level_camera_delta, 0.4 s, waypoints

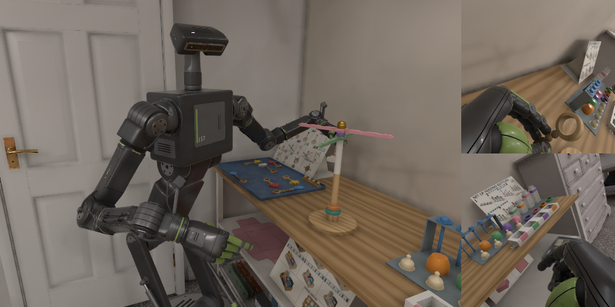R 17 412 675, 66 49 57, 67 -4 -74, 47, tips 15 4 125, 16 89 126, 6 43 74, -10 40 66, -21 39 60. L 491 325 1363, -24 41 -88, -97 -15 19, 5, tips 15 -35 125, 24 -54 126, 7 -55 125, -10 -42 56, -22 -41 51. Base. Camera 1383, 0 27 96, 100 0 0

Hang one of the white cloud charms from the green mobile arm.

R501501499500500500499t500500500i500500500m500500500r500500499l500500500 L539457373449520499495t502487496i499507498m500506497r500500500l500500500 B500500500
